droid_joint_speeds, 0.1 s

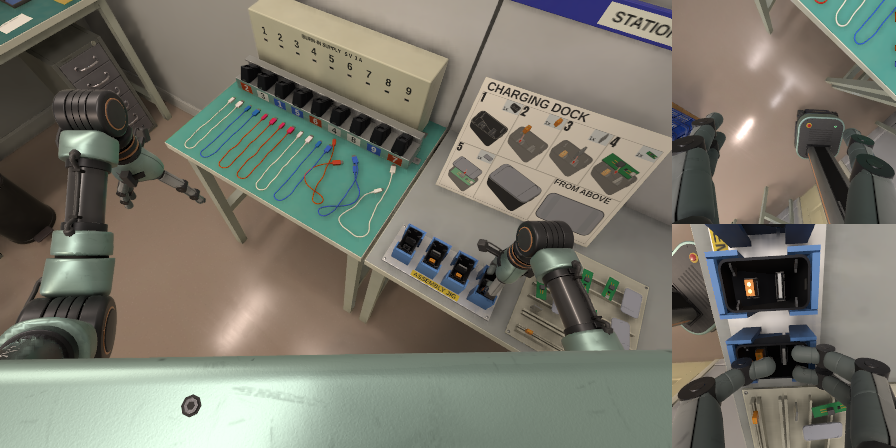R joints -7 25 89 25 -83 34, 378 -389 858, 0 0 -100, 83 -56 0, 16, tips 0 -17 129, 12 16 130, -12 16 131. L joints 21 22 93 22 -114 91, 506 360 1050, 0 0 -100, 0 -100 0, 126, tips 0 75 145, 12 -74 147, -12 -74 147. Torso joints 902. Base. Camera 118 -1 1645, 47 -1 -88, -1 -100 0

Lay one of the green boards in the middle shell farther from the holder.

[-0.05, 0.18, 0.11, 0.13, -0.06, 0.05, 0.87, 0.000, 0.000, 0.000, 0.000, 0.000, 0.000, 0.000, 0.000, 0.000, 0.00, 0.00, 0.01, 0.00, 0.00, 0.00, 0.00, 0.000, 0.000, 0.000, 0.000, 0.000, 0.000, 0.000, 0.000, 0.000, 0.000, 0.000, 0.000, 0.00]
